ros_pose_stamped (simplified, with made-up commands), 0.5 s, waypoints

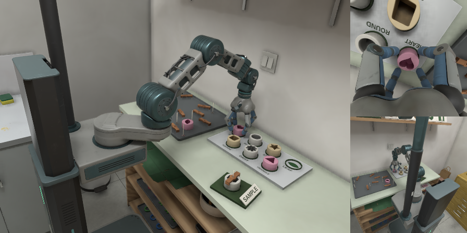R 657 -97 52, 0 0 -100, 32 95 0, 69, tips 0 -44 158, 44 0 157, 0 44 157, -43 0 158. Base. Camera -273 -868 713, 51 72 -47, 82 -57 3
pose: {position: {x: 0.6567, y: -0.0971, z: 0.0522}, orientation: {x: 0.163, y: 0.987, z: -0.002, w: 0.001}}
gripper: {position: 0.0686}
thumb: {thumb_x: 0.0000, thumb_y: -0.0440, thumb_z: 0.1576}
index: {index_x: 0.0436, index_y: 0.0000, index_z: 0.1571}
middle: {middle_x: 0.0000, middle_y: 0.0436, middle_z: 0.1574}
ring: {ring_x: -0.0435, ring_y: 0.0000, ring_z: 0.1579}
base: {forward: 0.0000, left: 0.0000, turn_left: 0.000}

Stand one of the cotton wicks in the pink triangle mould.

pose: {position: {x: 0.6334, y: -0.0474, z: 0.1163}, orientation: {x: 0.254, y: 0.967, z: 0.001, w: 0.000}}
gripper: {position: 0.0277}
thumb: {thumb_x: 0.0000, thumb_y: -0.0216, thumb_z: 0.1576}
index: {index_x: 0.0229, index_y: 0.0000, index_z: 0.1575}
middle: {middle_x: 0.0000, middle_y: 0.0222, middle_z: 0.1575}
ring: {ring_x: -0.0211, ring_y: 0.0000, ring_z: 0.1575}
base: {forward: 0.0006, left: 0.0000, turn_left: 0.000}
